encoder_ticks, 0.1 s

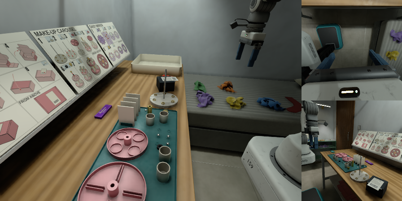R joints 87 9 111 0 60 -88, 79 -439 308, 0 0 -100, 0 -100 0, 110. Torso joints 502. Camera 469 288 483, 5 -87 -50, -100 -7 2
3044,2149,3309,2048,2735,1052,110,502

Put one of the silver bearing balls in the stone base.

3036,2149,3307,2048,2736,1060,110,502
